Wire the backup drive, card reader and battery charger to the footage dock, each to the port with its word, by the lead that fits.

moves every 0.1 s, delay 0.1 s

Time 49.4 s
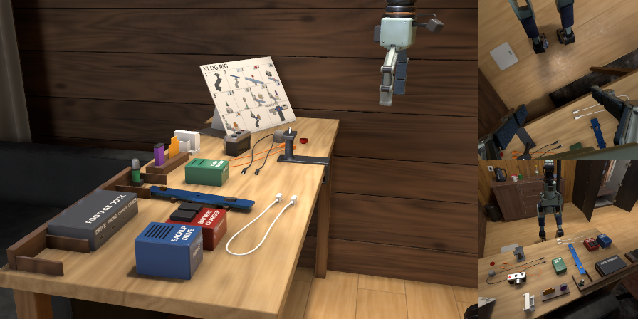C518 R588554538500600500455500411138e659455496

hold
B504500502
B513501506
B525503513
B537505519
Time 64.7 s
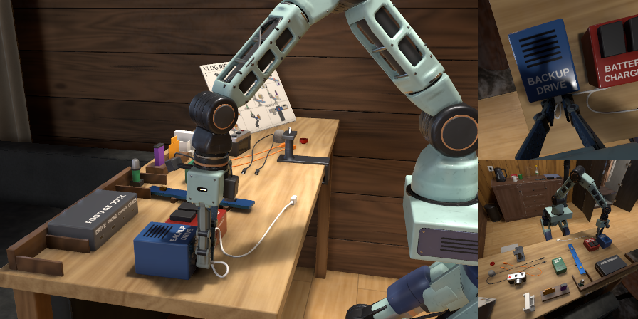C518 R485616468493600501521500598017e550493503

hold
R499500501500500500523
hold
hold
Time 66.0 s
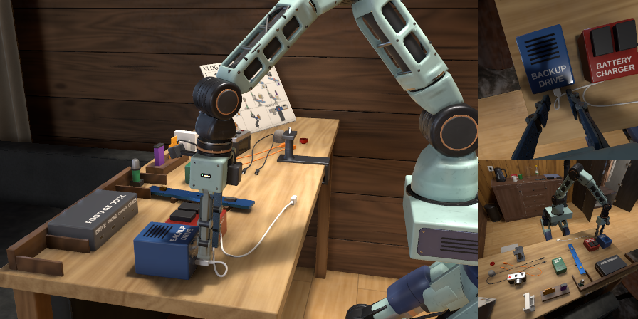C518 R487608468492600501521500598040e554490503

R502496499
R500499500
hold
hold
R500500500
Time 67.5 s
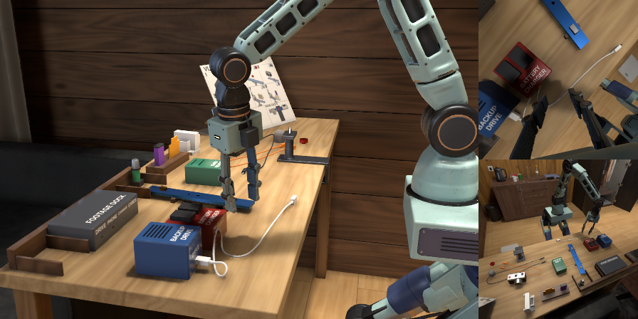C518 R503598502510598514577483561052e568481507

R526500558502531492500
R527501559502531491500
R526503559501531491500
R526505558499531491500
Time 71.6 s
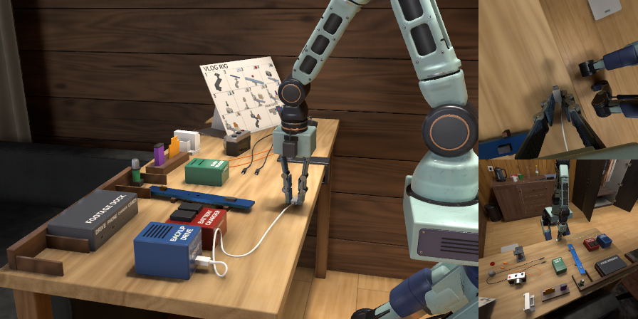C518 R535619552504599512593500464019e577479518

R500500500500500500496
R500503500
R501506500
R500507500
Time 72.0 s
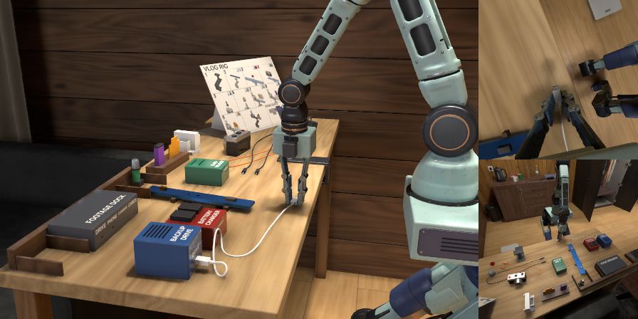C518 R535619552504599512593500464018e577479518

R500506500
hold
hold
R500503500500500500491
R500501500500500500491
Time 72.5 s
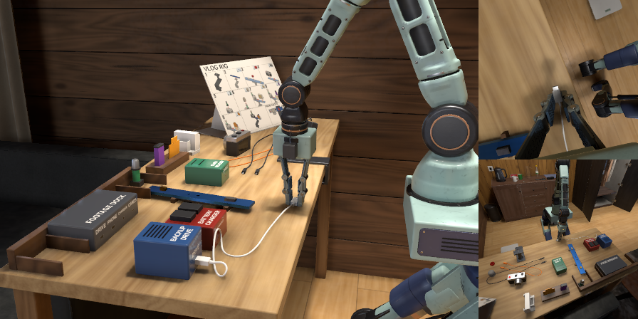C518 R535620552504599511593500464018e576479518

R500501500500500500491
hold
hold
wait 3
Re494500493
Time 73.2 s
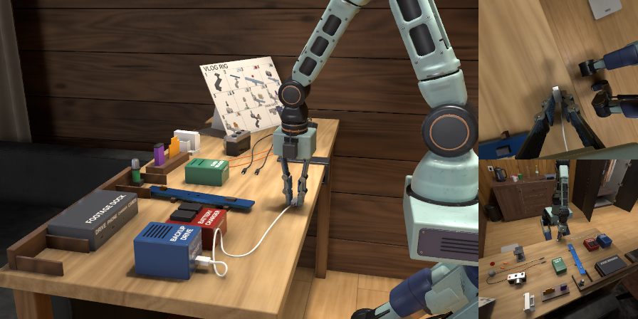C518 R535620552504599511593500464017e576479518

Re491501488
Re492501487
Re492502487
R500501501e492502488
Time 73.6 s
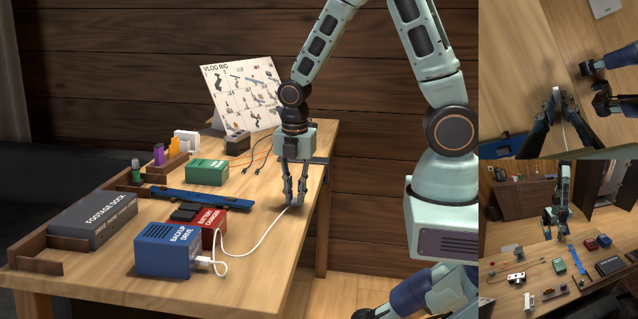C518 R535620551504599511593500464017e574479515

Re492502488
R500499501e493502487
R499487499501499500500
R498471496501498500500
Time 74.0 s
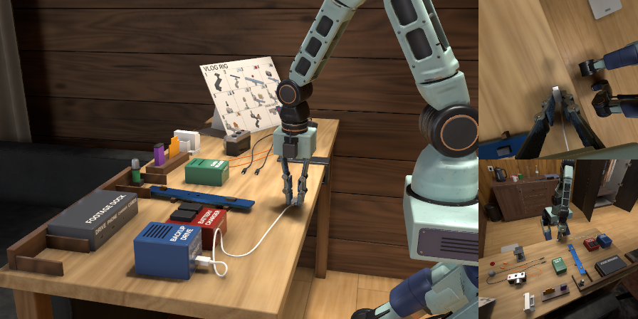C518 R535619552504599511593500464017e571480509

R495455491500495500500
R491444485500491499500
R489439481500489499500
R488438480499488499500
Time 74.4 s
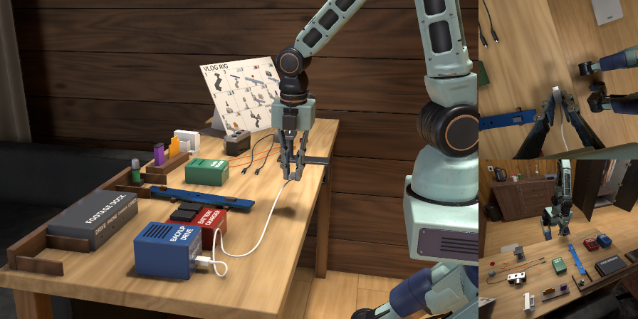C518 R532598547503599512596501474017e587474506

R488437480499487499500
R487436479499487499500
R488438479500488499500
R487438480500488499500
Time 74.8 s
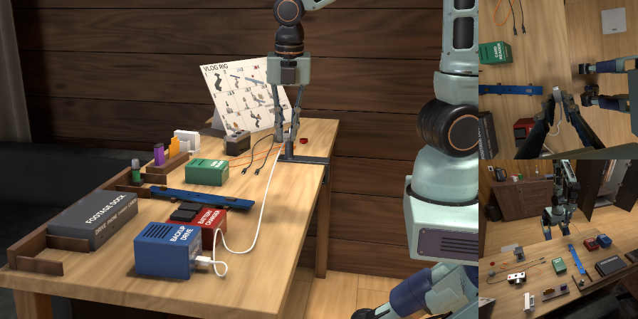C518 R527570538500599512600501492017e605472506

R486441478499487499500
R484446474499487499500
R482454469500487500500
R479462464500488500500
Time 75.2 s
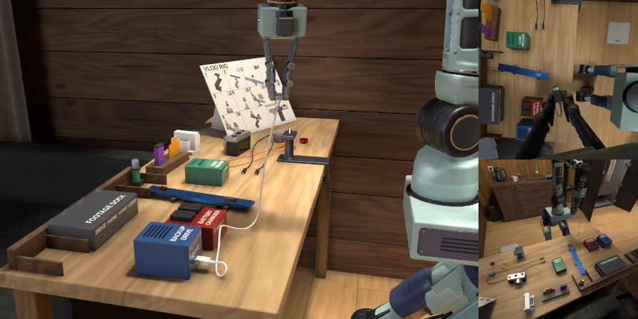C518 R521545527498599512599500511017e609472506

R476469459500488499500
R473477455500487499500
R470486450499487500500
R468493446499487500500
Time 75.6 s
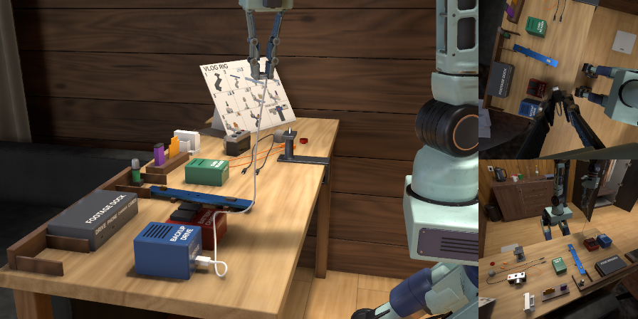C518 R511532509497599512595500530017e602472503

R466497442499487500500e467506480
R465500441500487501500
R465501444500488501500
R464501451499488501500
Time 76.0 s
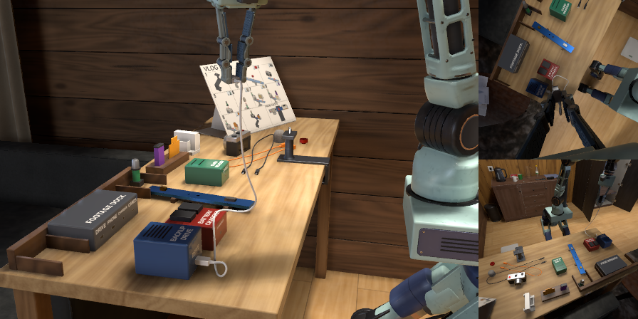C518 R497531484495599512588499548017e587474495

R459501466499487501500
R454501484499488501500
R449503505499488500500
R446506520500487500500
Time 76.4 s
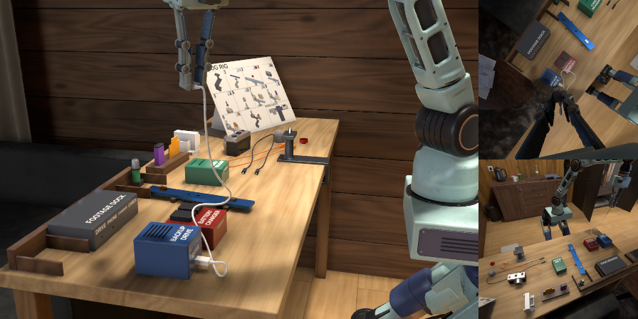C518 R479531471493599510578499563017e569483486

R450517525500487501500
R458529524500488501500
R467543520500488501500
R474555516500488501500
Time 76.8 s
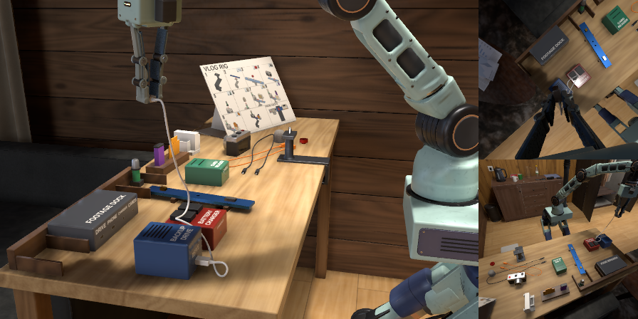C518 R459540480492599508564499577017e548496487

R479561513500488501500e497503503
R481563512500488501500e494505502
R482565512500488501500e490510504
R482564513500488501500e487514506
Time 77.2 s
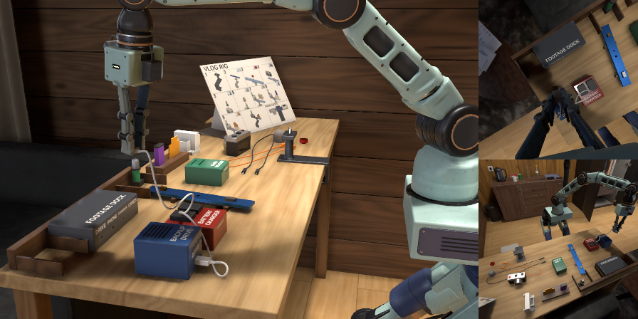C518 R449567484490599506549499587017e544500489

R482565512500487501500e483519507
R482565512500488501500e481523508
R484561511500489501500e481525507
R486557510500490501500e483524507
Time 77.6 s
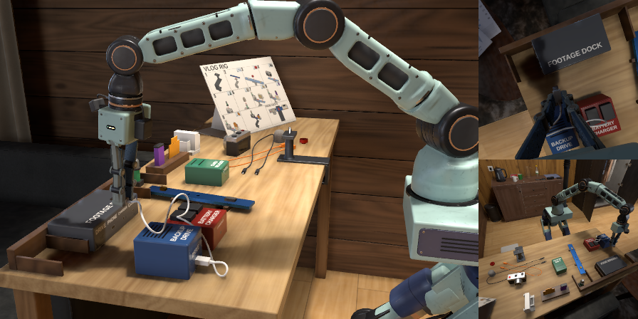C518 R441596489489599504531499595017e536510491

R491545507500494501500e487519505
R497533504e493512502
R500520501e496506500
R500512501500499500500e498504500
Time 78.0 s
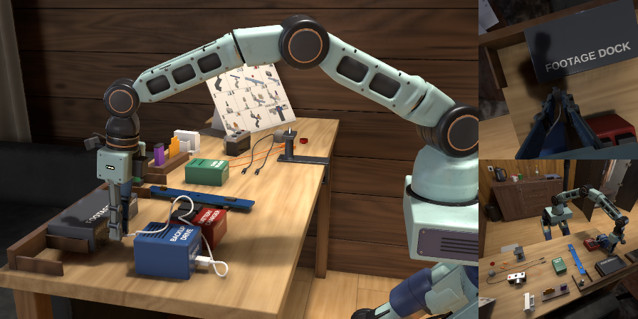C518 R438614491488599503524500597017e530519493

R500506501
hold
hold
hold
hold
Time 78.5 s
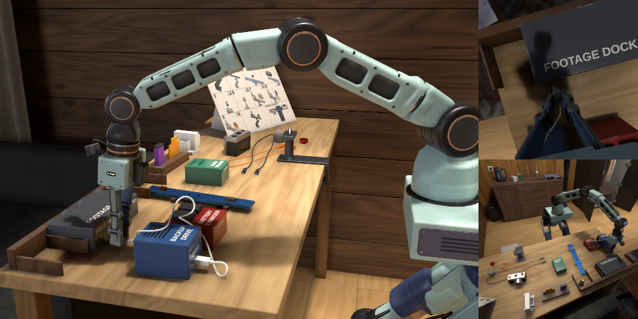C518 R438616491489599503523500597017e529520493

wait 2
R498500501501501505500
R496500502502501509500
R497498502502500507500
R497498502
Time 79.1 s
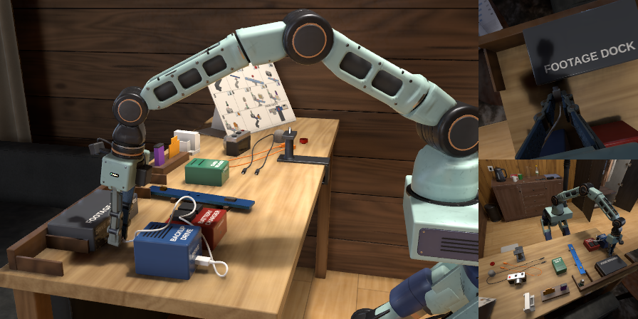C518 R437616491481598505524500597017e531516492

R495499502
R495501502
R496501501
R496500501
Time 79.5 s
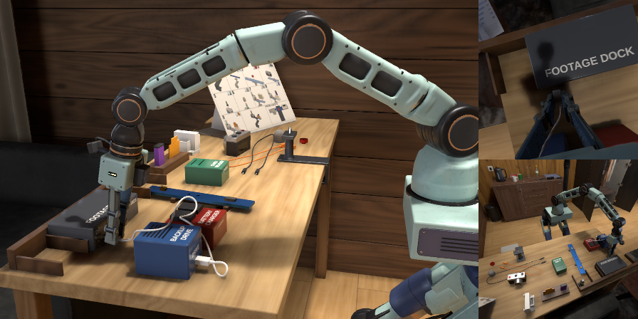C518 R435616492480598505524500597017e531517492

R497501501
R497502501
R496502501
R496501502
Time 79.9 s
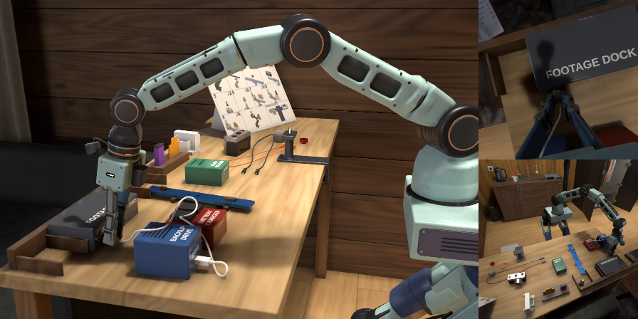C518 R434616492481598505524500597017e530518492

R495500502500500499500
R492500503499500498500
R490500504499500498500
R489500504
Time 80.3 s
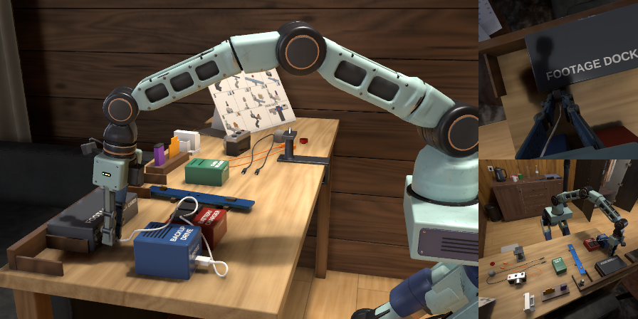C518 R433616492485599503524500597017e528522493

R490501504501501503500
R492501503502501506500
R495501503
R497500502
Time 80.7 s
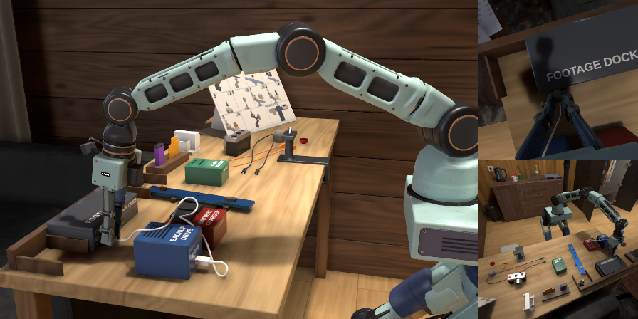C518 R433616492482598504524500597017e528522493

R499499502
R500499502501500502500
hold
R498498502
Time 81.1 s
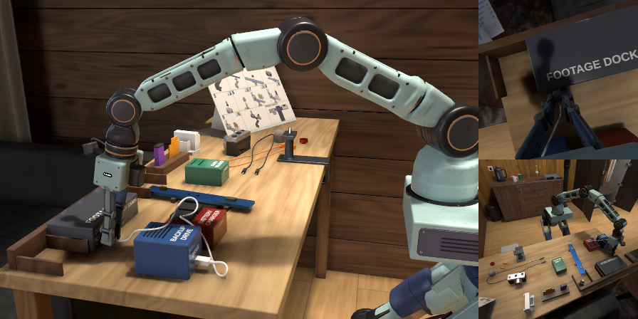C518 R433616492481598504524501597017e529520493

hold
hold
hold
R501499502
R502500501
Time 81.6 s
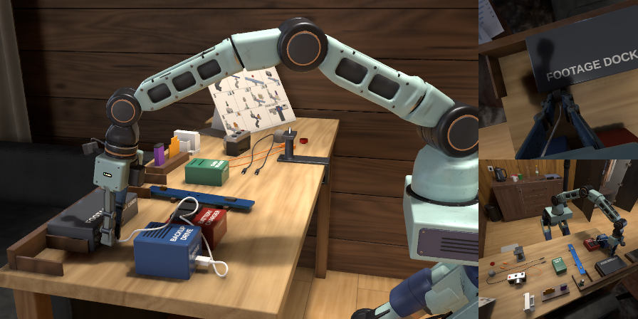C518 R433616492481598504524501597017e529520493

hold
R500501502
R498501502500501499500
R495501503500501498500
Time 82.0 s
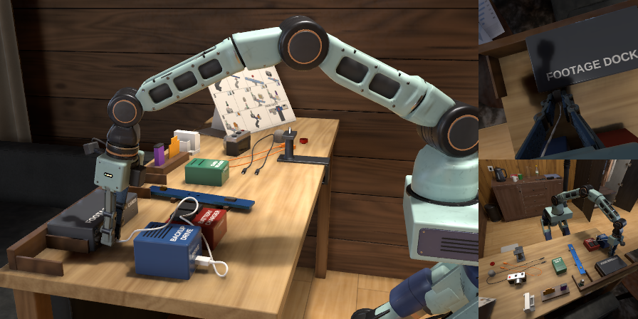C518 R433616492480598504524501597017e529519493

R493501504500500497500
R490501504500500498500
R491502504501500503500
R492502504502500507500
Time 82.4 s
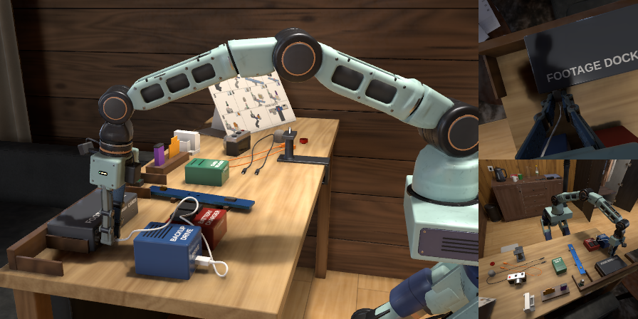C518 R432616492486599503524500597017e526525494

R496501503
R498500502501500501500
R500500502501501501500
R502500502501501503500
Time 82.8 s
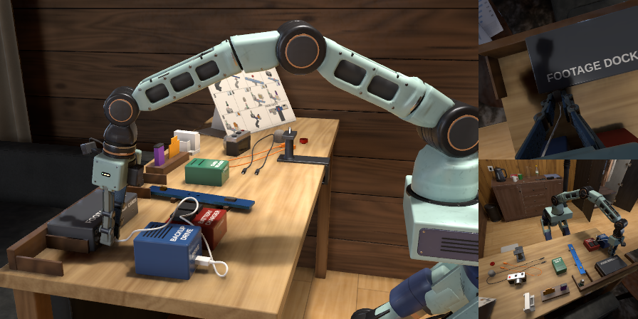C518 R432616492482598504524500597017e528521494

R501499502
R500499502
hold
hold
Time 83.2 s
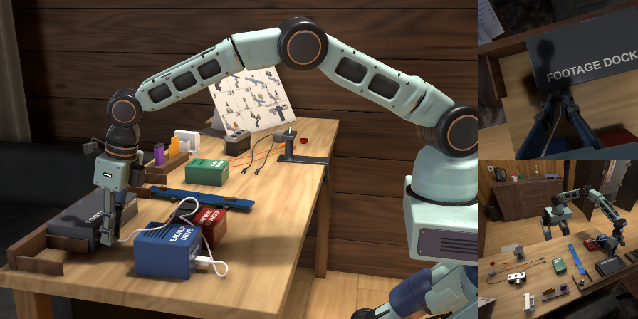C518 R433616492480598504524500597017e529519493

hold
R500499502501500501523
hold
hold
hold
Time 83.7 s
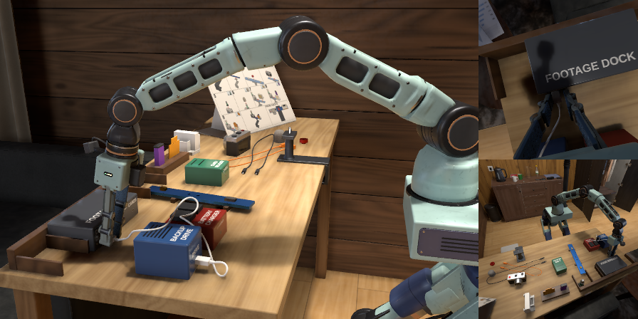C518 R433616493480598505524500597035e529519493

R500500499500500500500
hold
R500497500
R501491499
R506484498
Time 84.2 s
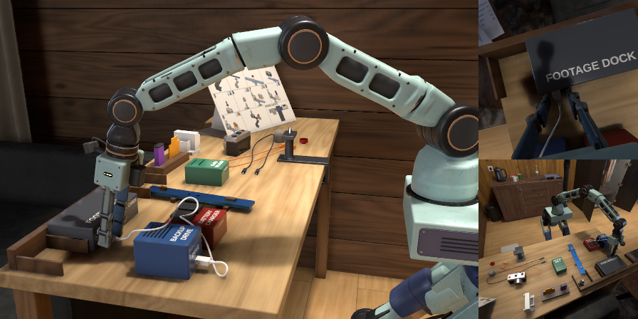C518 R433616493480598505524500597040e530519493

R512479497
R513480497
R508487498
R503495499
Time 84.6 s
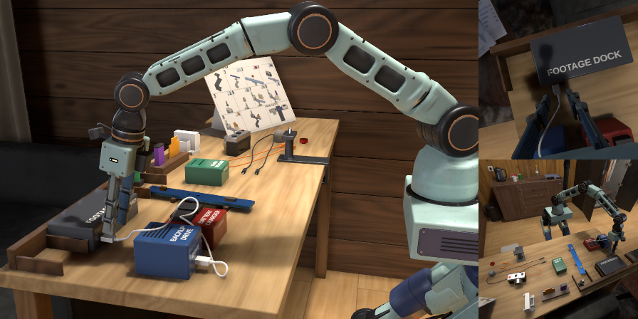C518 R437607492479598505524500597040e534512493

hold
hold
hold
R495509501500501498491
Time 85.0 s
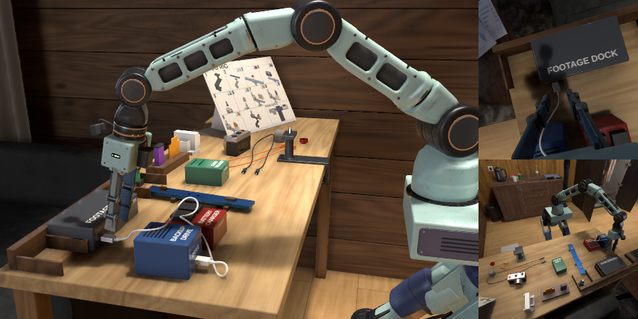C518 R437606492480598505524500597040e535511493

R490516502499501497500
R489519502
R491516502499500499500
R495513501
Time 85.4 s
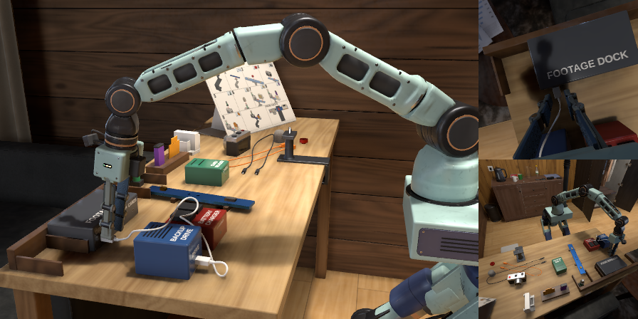C518 R434612492483598504525500597031e530518494

R497511501
R499506500
hold
R500500500
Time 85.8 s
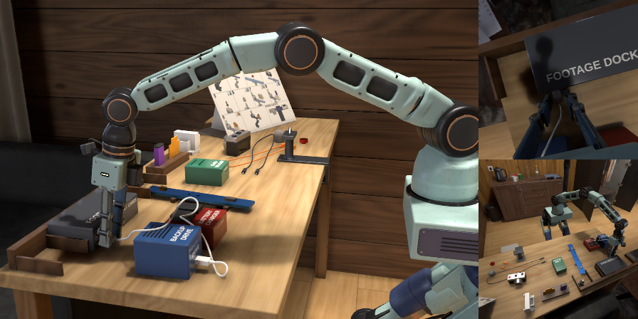C518 R433616492483599504525500597031e528522494

hold
R500500500500500500469
hold
hold
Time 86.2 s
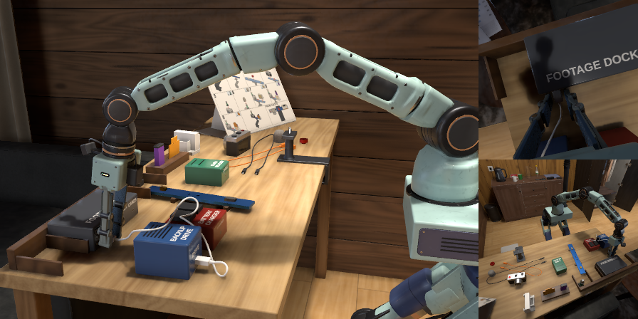C518 R432616492483598504525500597027e528522494

hold
hold
hold
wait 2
R500500501500499498500
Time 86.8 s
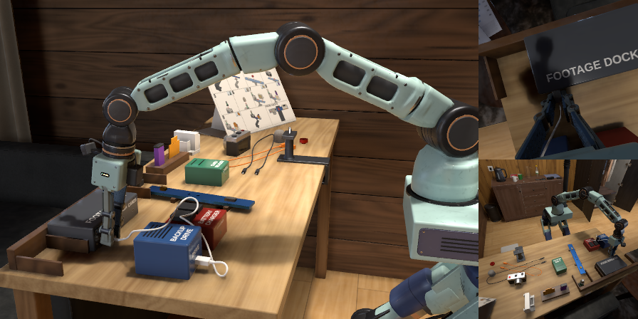C518 R432616492483599504525500597017e528522494

R500501501499499496500
R498501501499500497500
R495502502500500498500
R492502502500500498500
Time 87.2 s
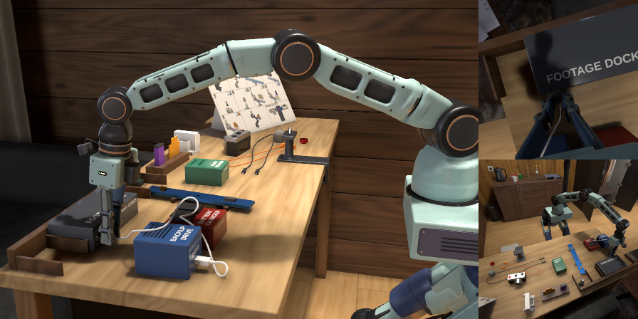C518 R432616493487599503524500597017e526525495

R490503503
R493503502500500501500
R494503503501500504500
R497503502
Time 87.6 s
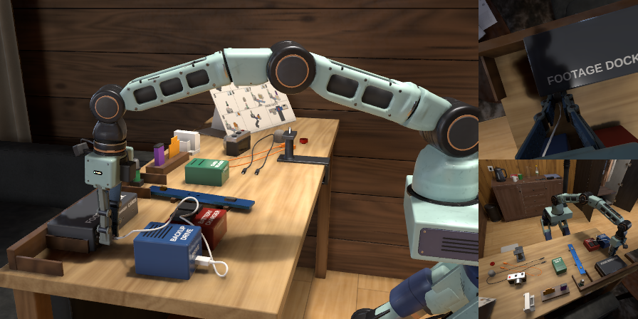C518 R432616493490599503524500597017e524531496

R499502501500500501500
R501502501e503496496
R502502501501500502500
hold
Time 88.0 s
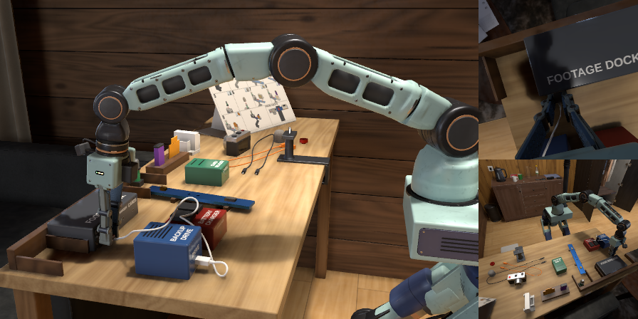C518 R432616493488599502524501597017e525527495

R501501501
R500501501
hold
hold
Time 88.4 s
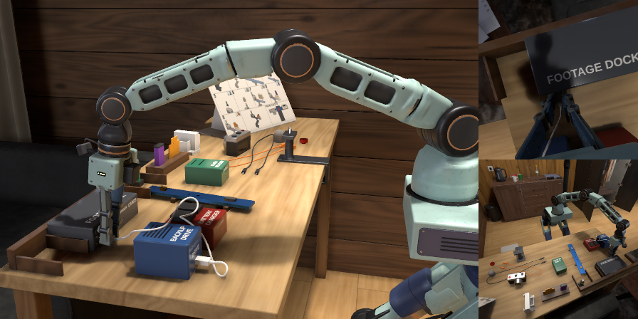C518 R432616493486599504524500597017e526525494

R501501501500500500523
hold
hold
hold
